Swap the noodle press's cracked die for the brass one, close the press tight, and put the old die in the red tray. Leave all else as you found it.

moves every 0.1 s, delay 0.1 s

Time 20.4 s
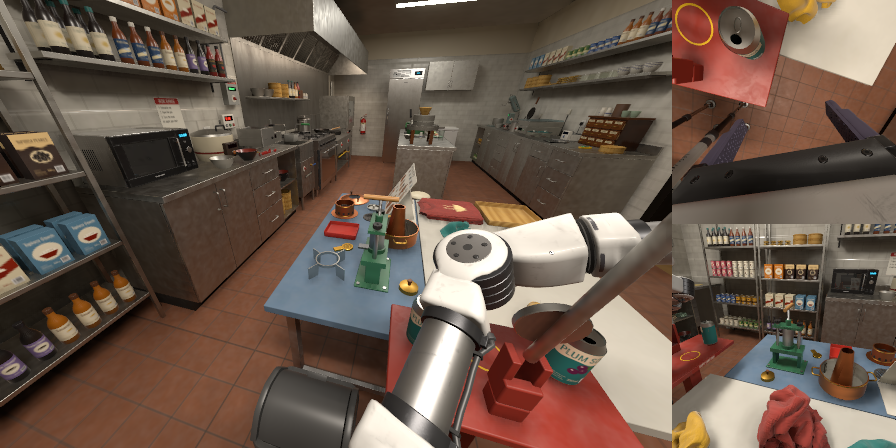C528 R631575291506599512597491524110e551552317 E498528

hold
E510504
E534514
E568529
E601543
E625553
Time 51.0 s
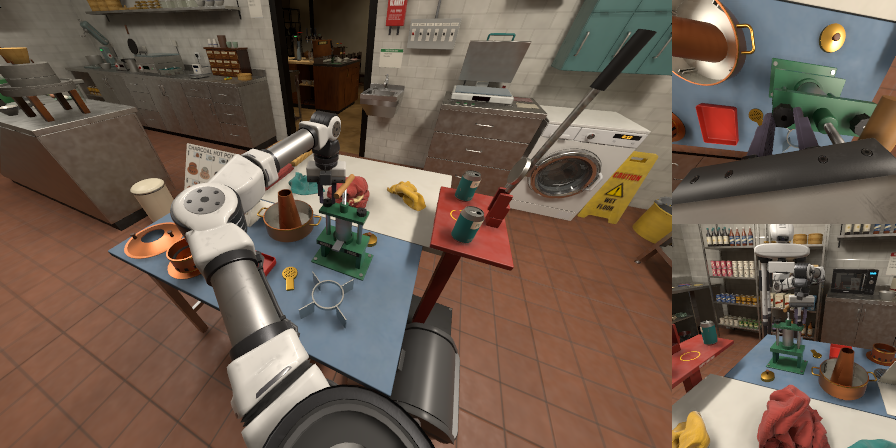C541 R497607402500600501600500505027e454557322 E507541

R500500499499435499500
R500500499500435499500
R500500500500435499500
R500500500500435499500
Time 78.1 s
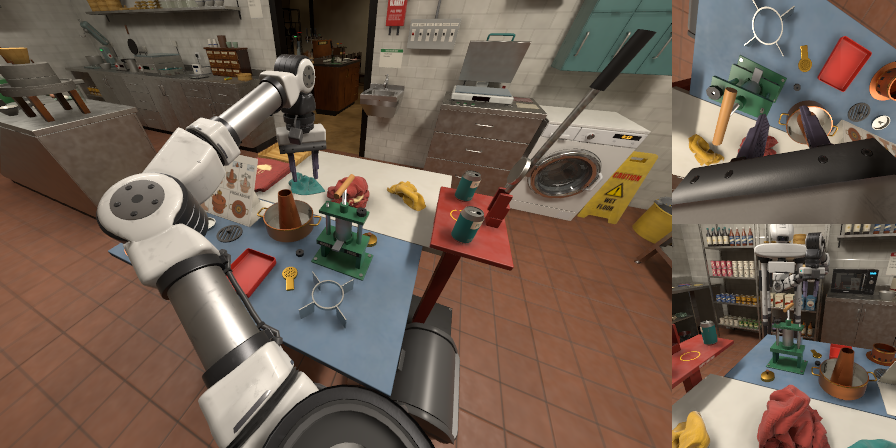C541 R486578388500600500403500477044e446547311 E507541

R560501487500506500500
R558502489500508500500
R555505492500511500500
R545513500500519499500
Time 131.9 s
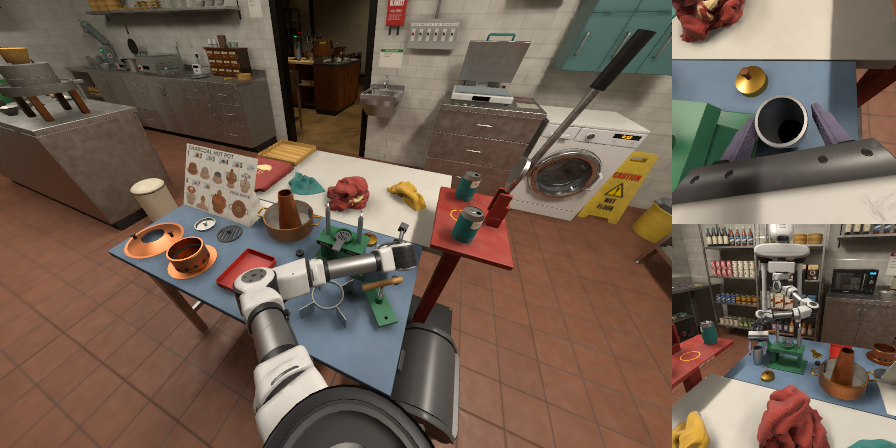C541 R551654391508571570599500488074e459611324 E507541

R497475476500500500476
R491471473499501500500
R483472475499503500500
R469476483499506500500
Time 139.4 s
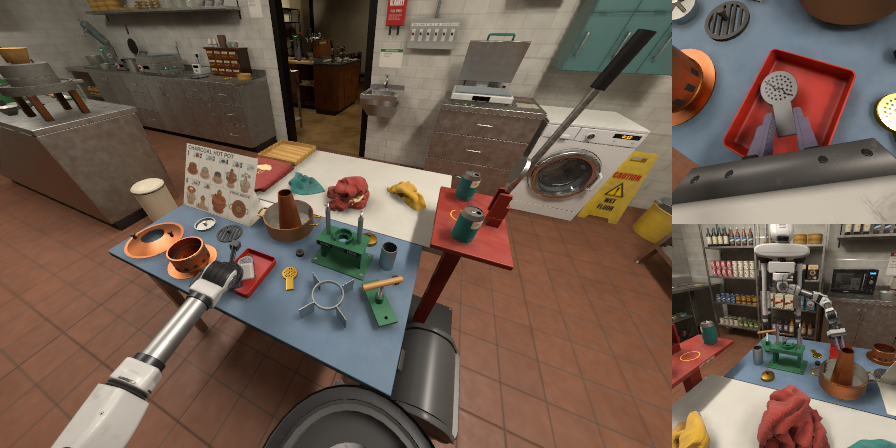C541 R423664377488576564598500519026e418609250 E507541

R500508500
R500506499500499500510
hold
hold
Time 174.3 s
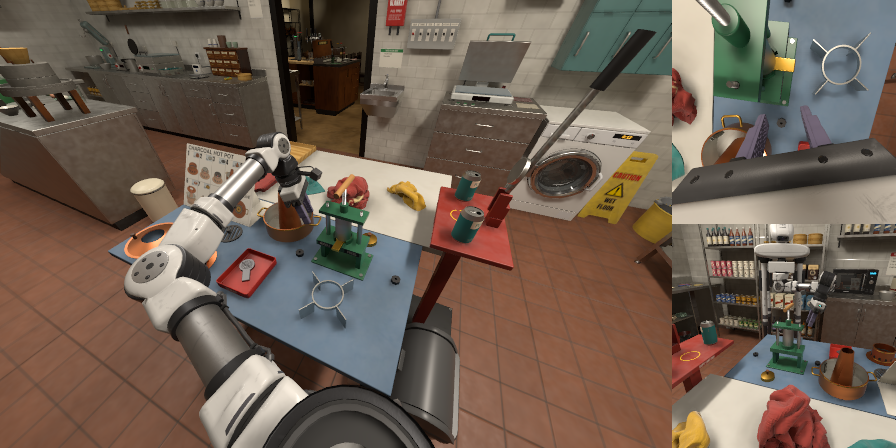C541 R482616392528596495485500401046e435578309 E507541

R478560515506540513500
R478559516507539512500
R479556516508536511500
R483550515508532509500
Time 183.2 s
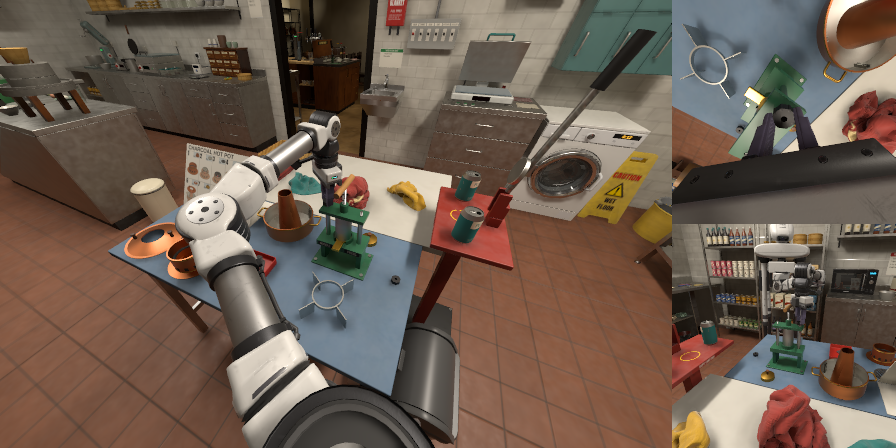C541 R497607402501600501468500595027e453563323 E507541

R500501499500566501500
R500501499500566501500
R500501499500566501500
R500501499500566500500
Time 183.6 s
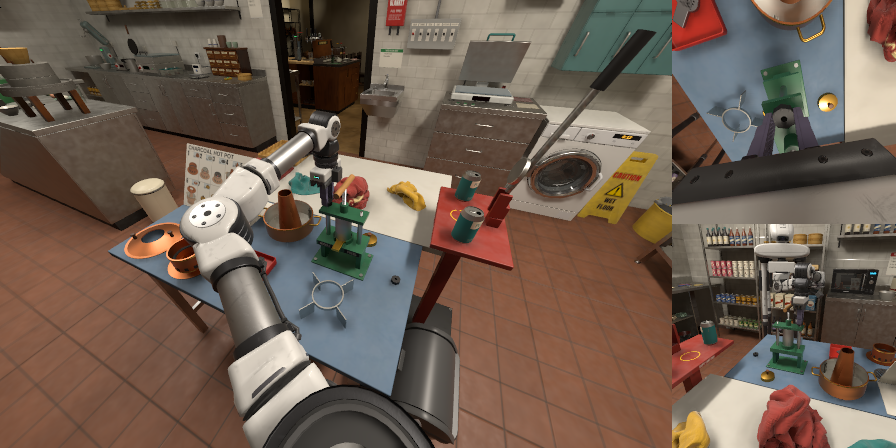C541 R497607402501600500553500585027e454565324 E507541

R500501499500566500500
R500501499500566501500
R500501499500566501500
R500501499500566500500
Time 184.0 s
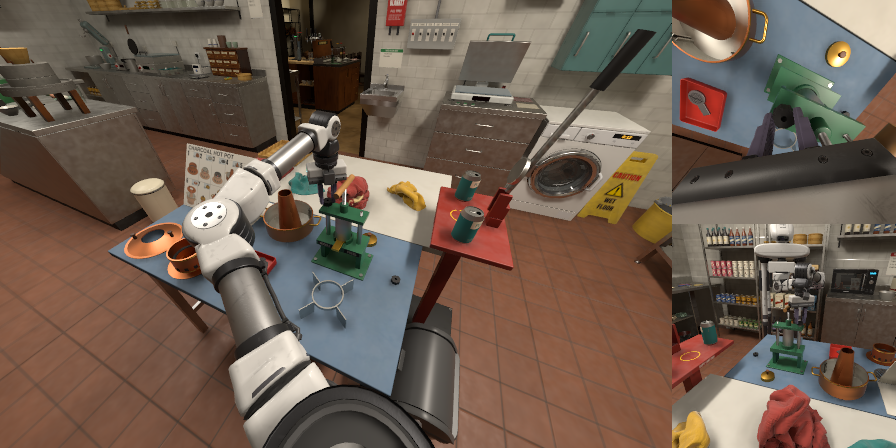C541 R497607402501600500599500511027e454566325 E507541

R500501499500566501500
R500501499500566501500
R500501499500566501500
R499501499500566501500
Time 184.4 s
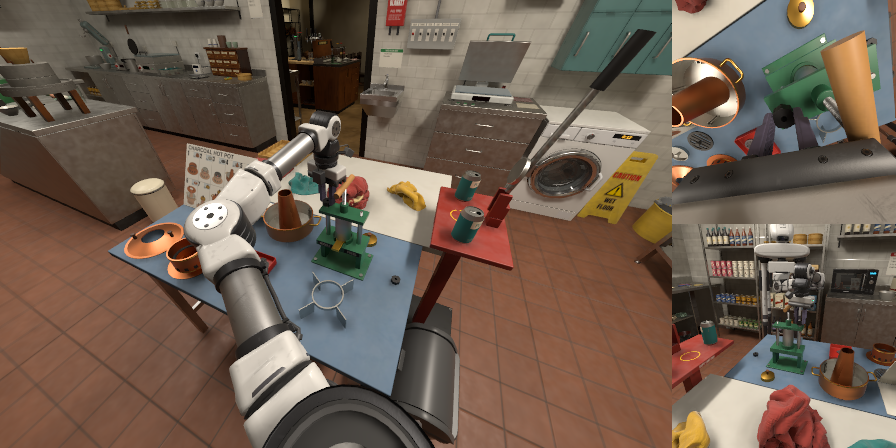C541 R497607402500600499570499429027e454567325 E507541

R499501499500566501500e499495498
R499501499500566500500
R499501499501566500500
R499501499501566500500
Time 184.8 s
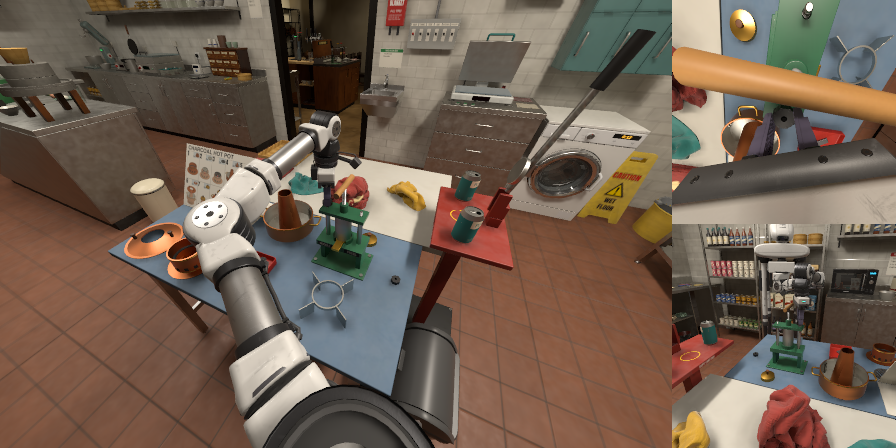C541 R497607402500600499488499401027e454566325 E507541

R499501499500566501500
R500501499500566501500
R500501499500565501500
R499501499500565501500
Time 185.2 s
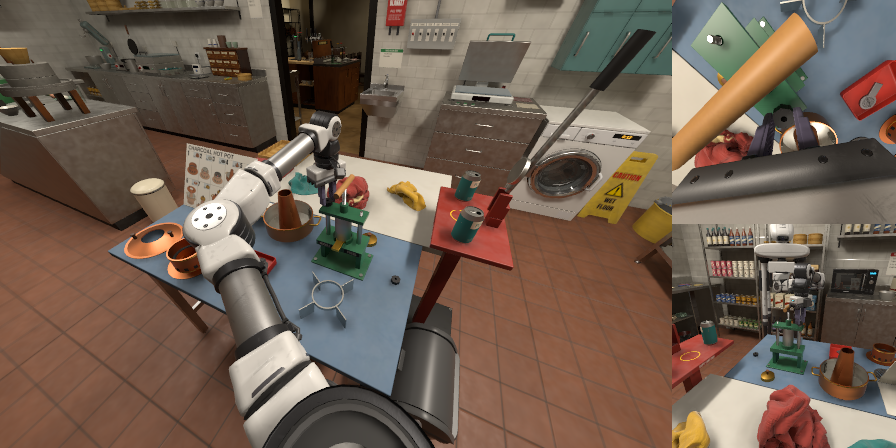C541 R497607402500600500415500447027e454567325 E507541

R499501499500566500500
R499501499500562501510
R500501499500541501500
R500501499500518500500
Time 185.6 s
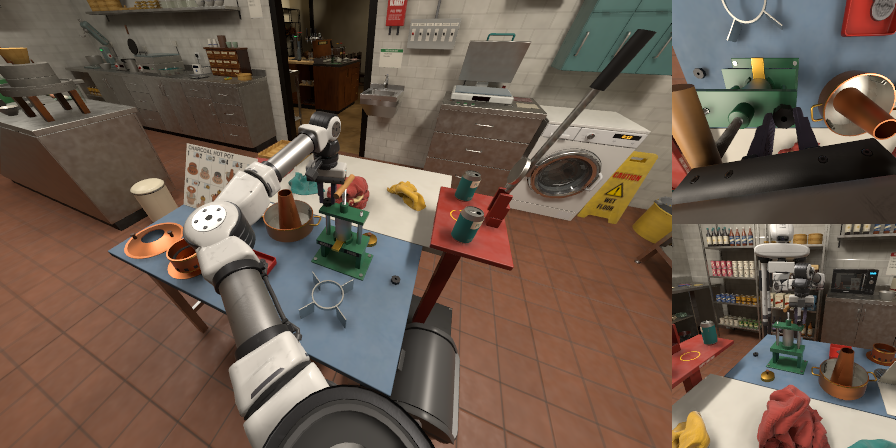C541 R497607402500600501404500529027e454567325 E507541

hold
hold
hold
R500500500500475501500
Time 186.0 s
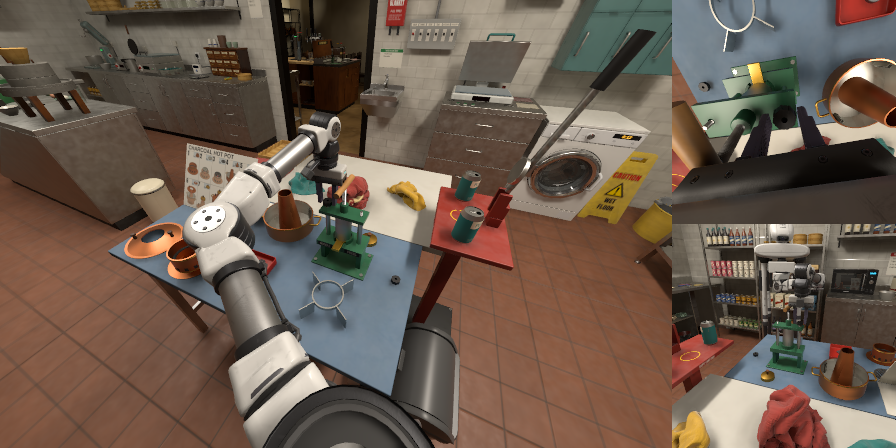C541 R497607402500600500407500536037e453568325 E507541

R500500500500450500500
R500500501500436500500
R500501501500435500500
R500500500500435500500
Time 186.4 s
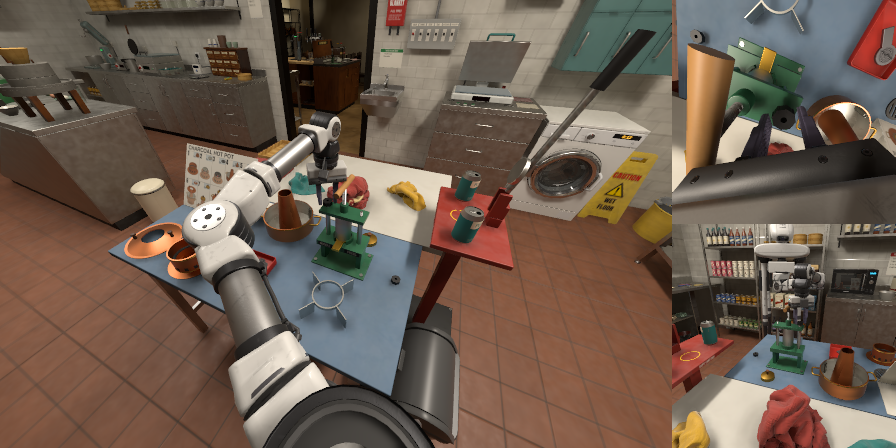C541 R497607402500600500404500472037e453567324 E507541

R500500500500435500500
R499499500500435500500e500500500
R500500500500435500500
R500500499500435500500
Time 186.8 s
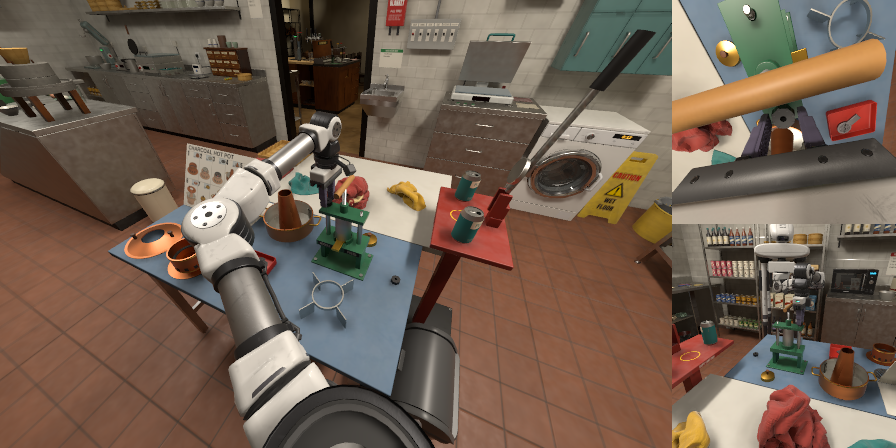C541 R497607402499600500463500407037e454566324 E507541

R500500500500435500500
R500500500500435499500
R500500500500435499500
R500499500500435500500
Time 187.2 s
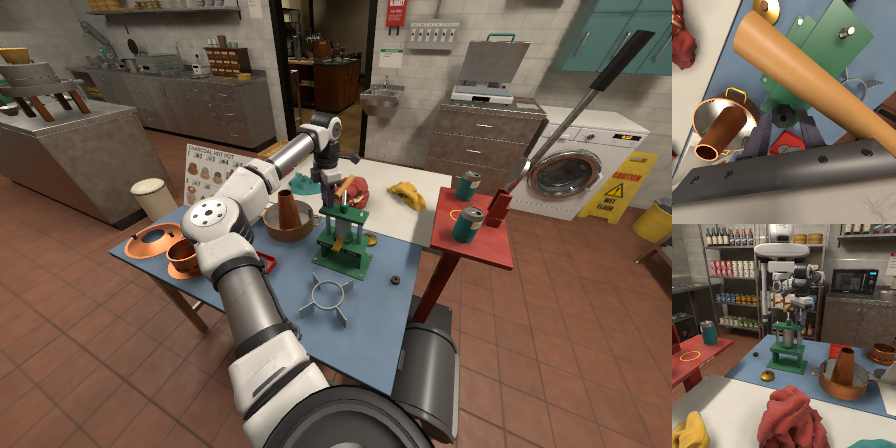C541 R497608402500600499549500413037e454565324 E507541

R500499500500435500500
R501500500500436500500
R500500500500435499500
R500499500500435500500
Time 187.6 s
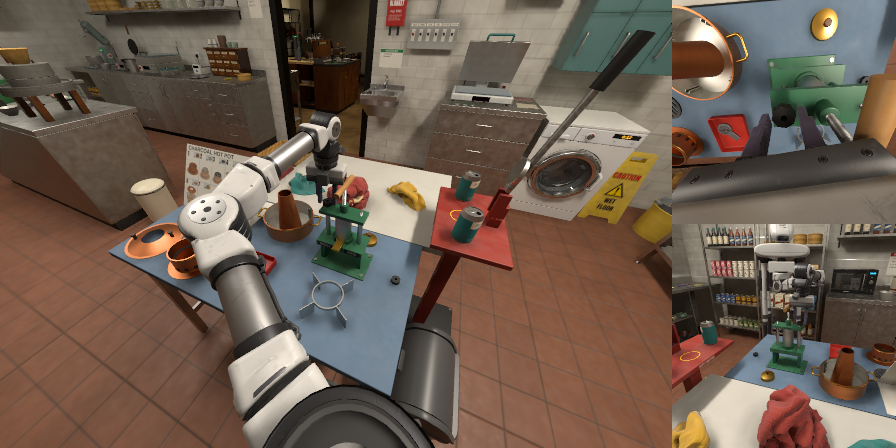C541 R497607402500600499599500484037e454563324 E507541

R500499500500435500500
R500500500500435500500
R500500500500435499500
R500500500500435500500e500498499
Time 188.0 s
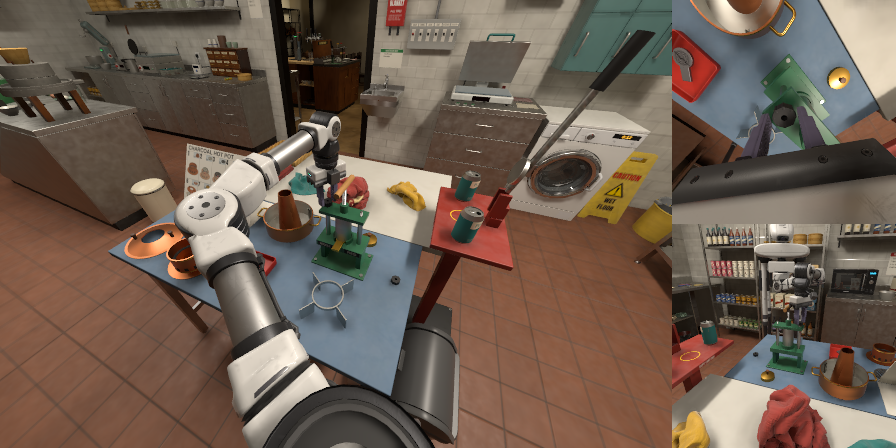C541 R497607402500600500574500567037e454560323 E507541

R500500500500439500480
R500500500500460500500
hold
R500500500500497500500
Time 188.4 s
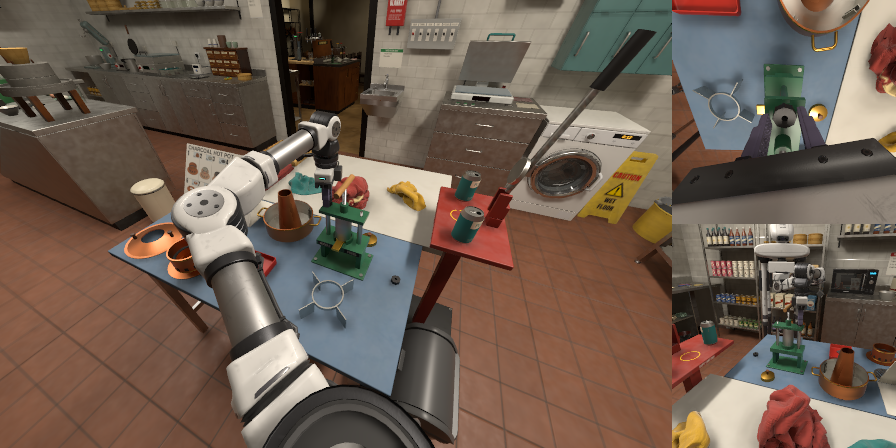C541 R497607402500600500514500599037e454559323 E507541

hold
hold
R500500499499505500500
R500500499499525500500
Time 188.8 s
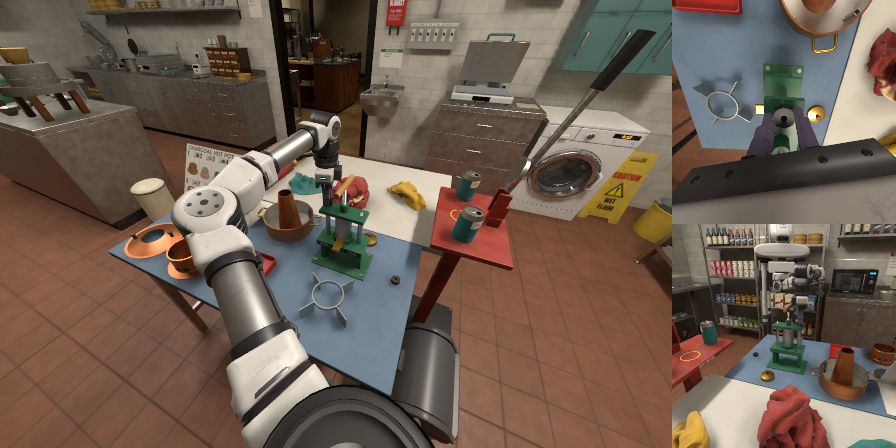C541 R497607402500600501514499599028e454559323 E507541

R500501499500548500500
R500501499500562500500
R500501499500566501500
R500501499500566501500
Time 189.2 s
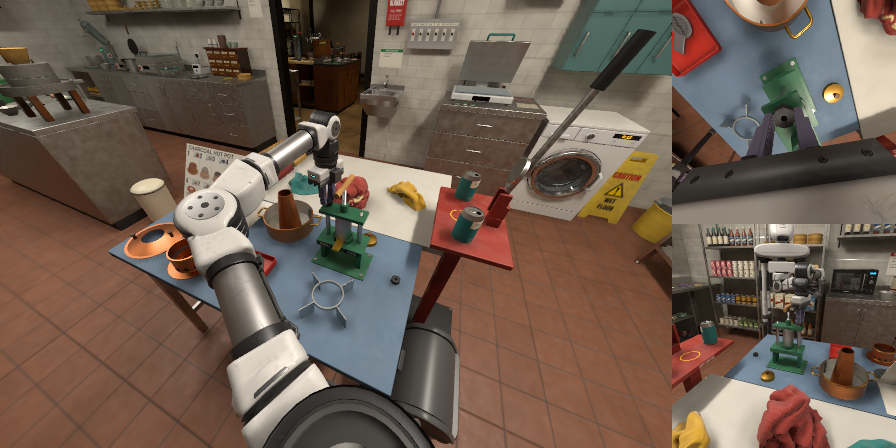C541 R497607402501600500571499571028e454560323 E507541

R500501499499566501500
R500501499499566500500
R500501499499566500500
R500501499500565501500
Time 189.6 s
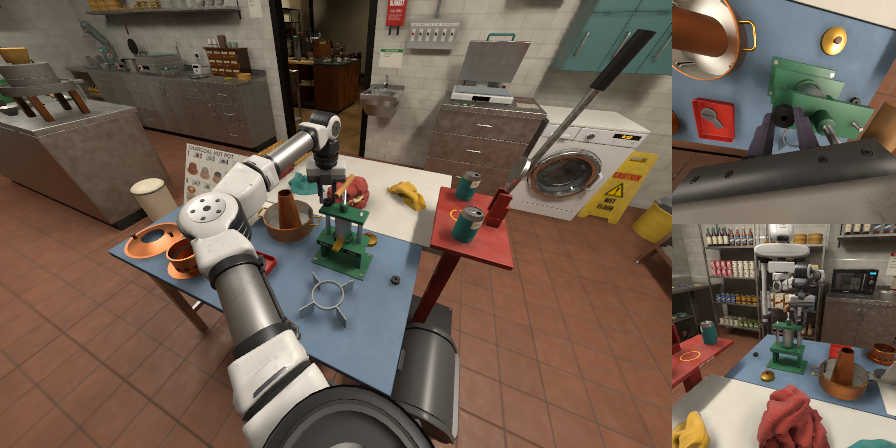C541 R497607402501600500599499489028e454562324 E507541

R500501499500565501500
R499501499500566501500
R500501499499566500500
R500501499499565500500
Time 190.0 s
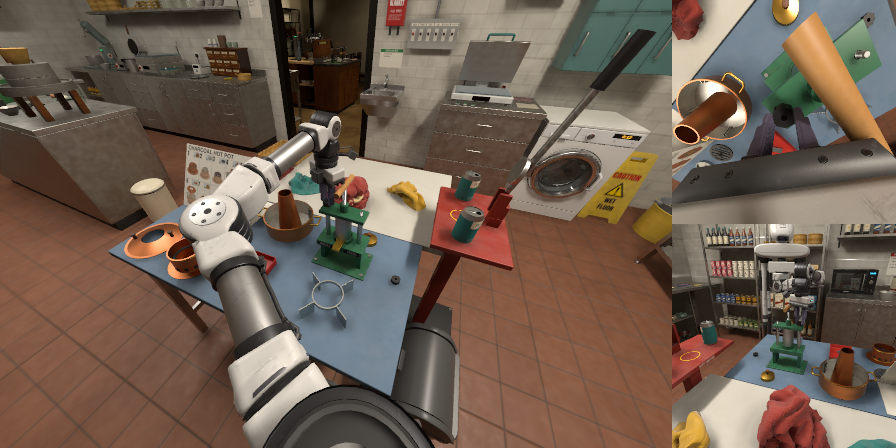C541 R497607402500600500562500421027e454564324 E507541

R500501499500565500500
R500501499500565500500
R500501499500565501500
R500501499500565501500
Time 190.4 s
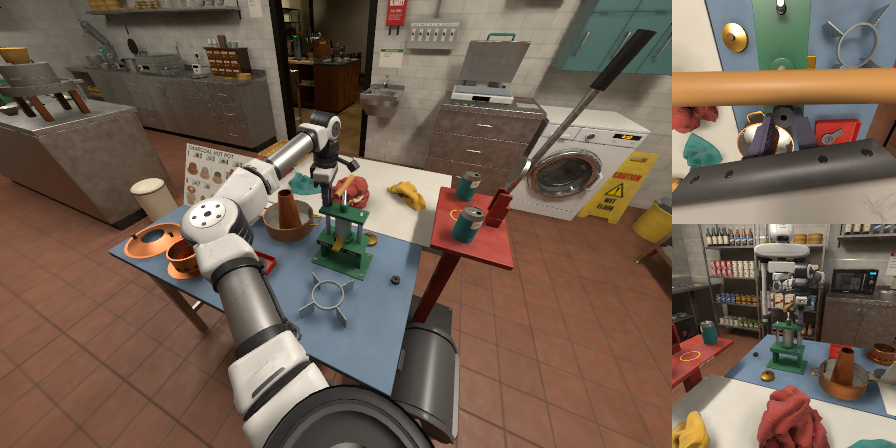C541 R497607402500600500466500406027e454565324 E507541

R500501499500565501500
R500501499500565501500
R500500498500565501500
R500500498499565501500
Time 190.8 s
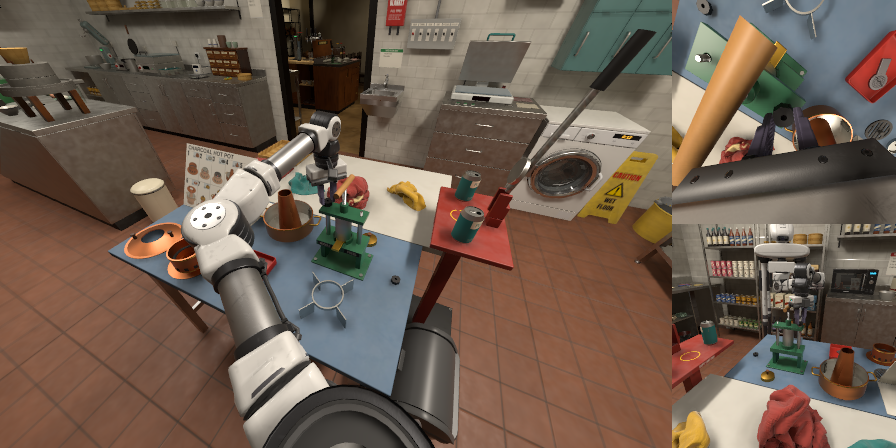C541 R497607403500600501405500468027e454566324 E507541

R500500498499561501510
R500500498499540501500
R499500498499517501500
hold
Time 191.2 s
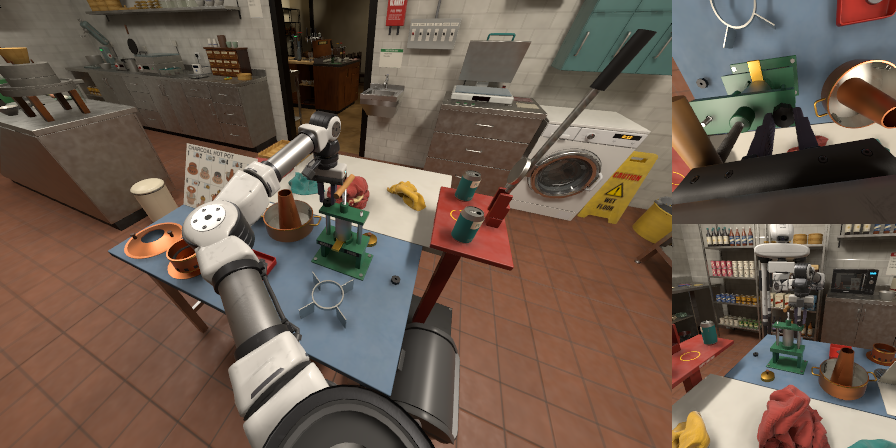C541 R497607402500600501406500535028e453567324 E507541

R500500499500500500500
hold
hold
hold
R500500500500475500500
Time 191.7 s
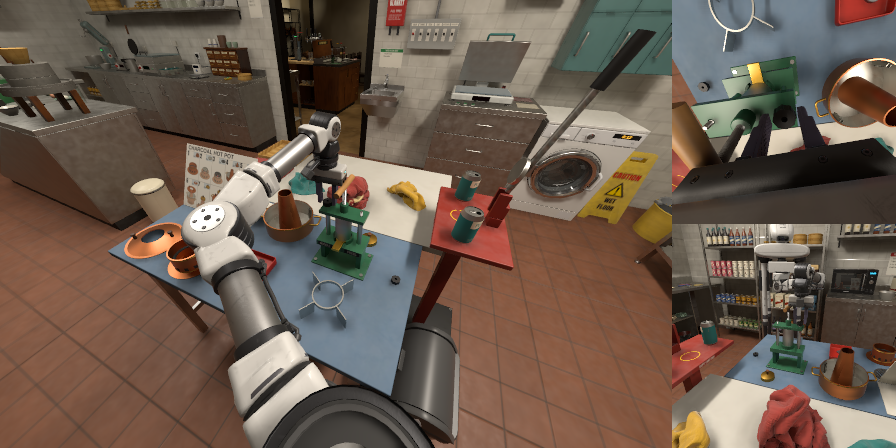C541 R497607402500600501407500536037e453567324 E507541

R500500500500450500500e501501501
R500500500500436500500
R500500500500436500500
R500500500500435499500
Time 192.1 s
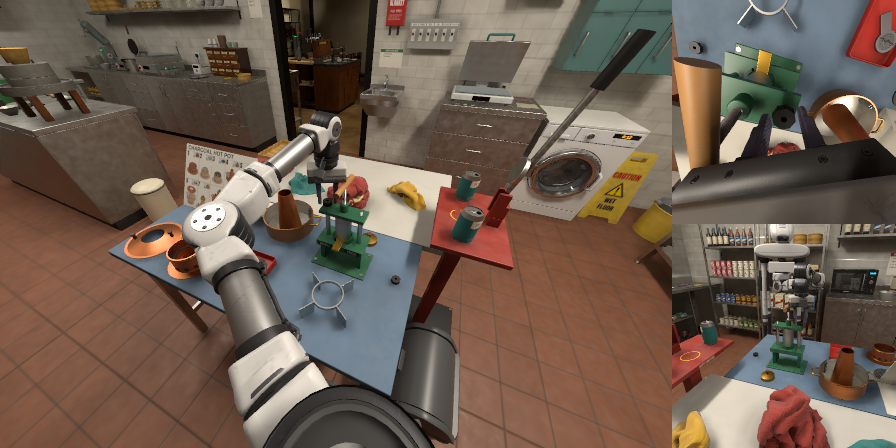C541 R497607402499600501402500482037e453567325 E507541

R500500500500435499500
R500500500500435499500
R500500500500435500500
R500500500499435500500
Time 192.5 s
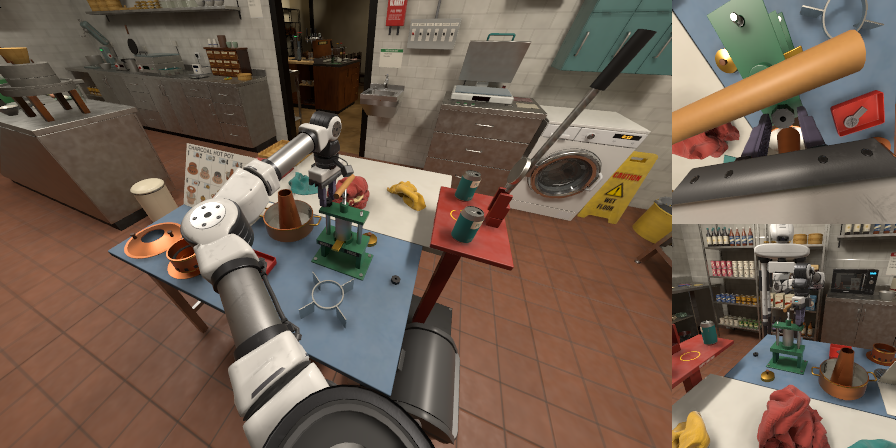C541 R497607402500600500452500412037e454566324 E507541

R500500500500435499500
R500499500500435499500
R500500500500435500500e500499500
R500500500500435500500
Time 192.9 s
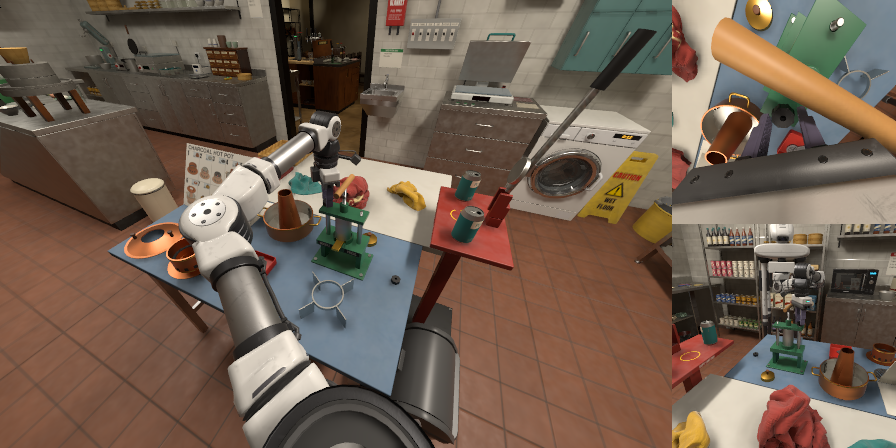C541 R497607402500600500539500408037e454564324 E507541

R500501500500435500500
R500500500500435499500
R500499500500435499500
R500499500500435500500
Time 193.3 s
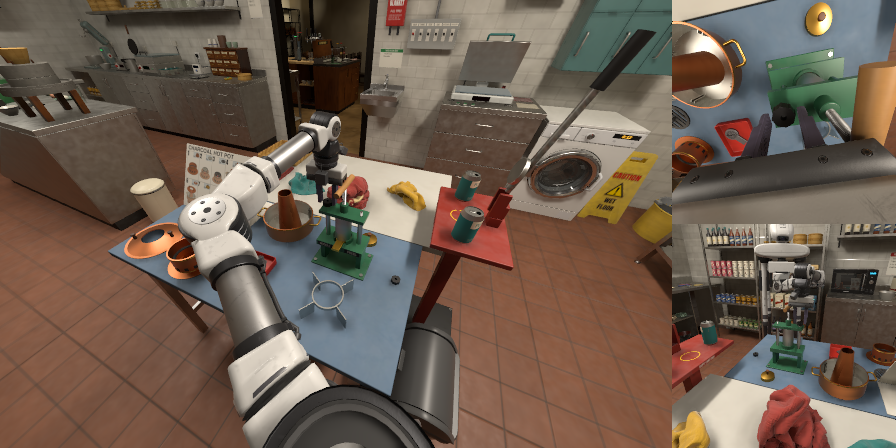C541 R497607402500600499596500473037e454563324 E507541

R500500500500435500500
R500500500500435500500
R500500500500435499500
R500500500500435499500
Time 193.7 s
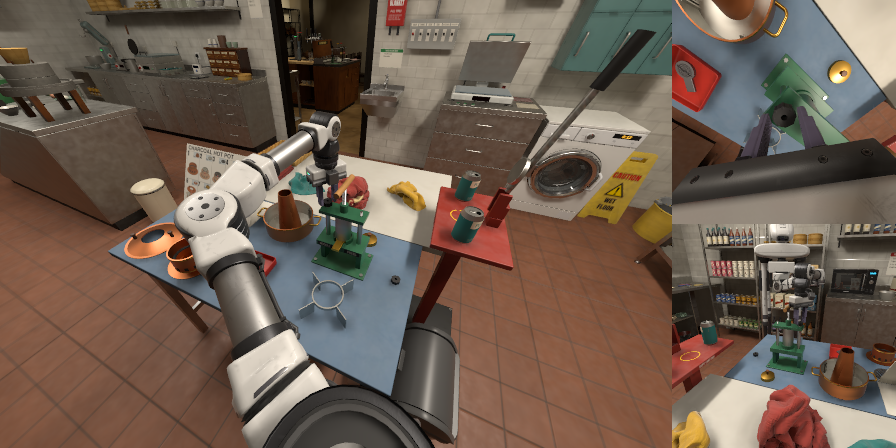C541 R497607402500600500581500559037e454561323 E507541

R499500500500439500480
R500500500499460500500
R500500500
R500500500500497500500e500504502
